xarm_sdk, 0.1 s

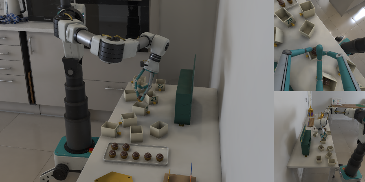R 414 -239 89, -33 -25 -91, -37 92 -11, 41, tips 0 -36 199, 2 2 198, 37 -21 137. Base. Camera 553 -1851 879, -9 90 -42, 100 10 0
arm.set_servo_cartesian([413.5, -238.7, 88.9, -172.9, -23.4, -160.7])
arm.set_gripper_position(199)
arm.move_thumb(0.0, -35.8, 199.2)
arm.move_index(1.8, 1.7, 197.7)
arm.move_middle(36.7, -20.9, 136.9)
base.move(0.0, 0.0, 0.0)

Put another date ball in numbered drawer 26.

arm.set_servo_cartesian([412.2, -235.6, 78.6, -173.6, -23.4, -160.5])
arm.set_gripper_position(191)
arm.move_thumb(0.0, -30.0, 198.2)
arm.move_index(-0.1, -5.8, 195.6)
arm.move_middle(36.7, -21.0, 137.0)
